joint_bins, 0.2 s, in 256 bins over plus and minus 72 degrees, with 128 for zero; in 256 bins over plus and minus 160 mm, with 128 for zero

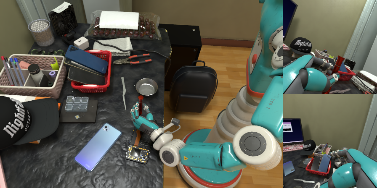R joints 84 44 -37 91 -89 71 -128, 422 -94 344, -5 79 -61, 99 10 5, 63, tips 10 -8 81, 14 69 82, 3 70 83, -8 70 80, -19 69 68. L joints 28 64 -55 74 35 49 104, 386 237 101, 36 -93 -6, -90 -33 -27, 6, tips 13 -26 81, 13 -43 84, 2 -40 83, -8 -38 80, -14 -26 40. Torso joints 299. Camera 300 585 632, 15 -59 -80, -96 -27 2

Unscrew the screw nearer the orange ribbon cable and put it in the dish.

128 128 128 128 128 128 128 255 128 128 128 128 128 128 128 128 128 128 128 128 128 128 128 128 128 128 128 128 128 128 0 128 128 128 128 128 128 128 128 128 128 128 128 128 128 128 128
